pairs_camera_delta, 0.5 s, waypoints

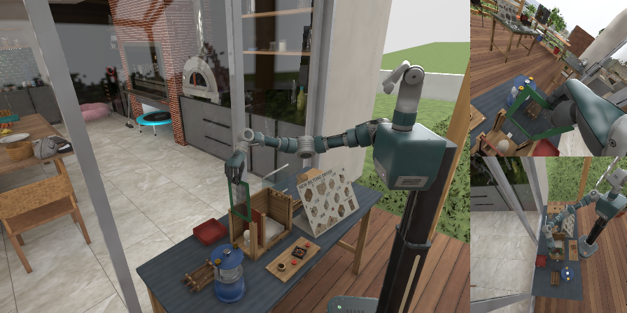R 12 116 1237, 4 98 21, -56 20 -80, 0, tips 15 40 123, 20 54 126, 3 51 124, -12 48 121, -28 51 109. Base. Camera 1803, -5 -90 -43

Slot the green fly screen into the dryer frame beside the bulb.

position x=+12 y=+124 z=+44 rotation rx=+3.8 ry=-1.2 rz=+2.1 thumb thumb_x=+1 thumb_y=+32 thumb_z=-17 index index_x=-2 index_y=-27 index_z=-15 middle middle_x=+2 middle_y=-8 middle_z=-5 ring ring_x=+1 ring_y=-4 ring_z=-2 little little_x=+0 little_y=+1 little_z=+0 | base forward=+0 left=+0 turn_left=+0.0
